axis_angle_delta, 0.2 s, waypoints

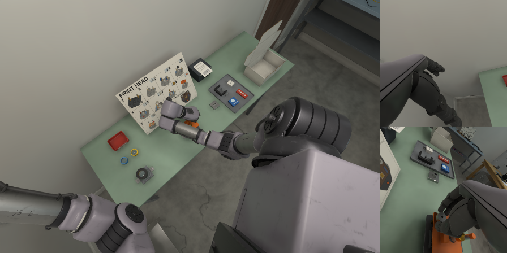R 337 -413 935, 0 0 -100, -74 -67 0, 20, tips 14 29 124, 22 63 126, 5 64 125, -12 43 56, -28 40 51. L 607 140 1349, 0 0 -100, -100 0 0, 96, tips 15 12 123, 26 -105 124, 5 -106 125, -16 -106 122, -40 -102 103. Base. Head -66 68. Camera 183 -52 1764, 15 -34 -93, -92 -40 0

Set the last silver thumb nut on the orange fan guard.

right position: -0.1 0.0 0.4; rotation: 0.00 0.00 1.00 22.2; gripper: 2.9; thumb: 0.1 -0.4 0.0; index: 0.1 0.6 -0.1; middle: 0.0 0.5 0.0; ring: 0.0 -0.1 0.5; little: 0.1 -0.2 0.5
left position: 0.0 0.0 0.0
base: 0.0 0.0 0.0
head: 0.2 0.0
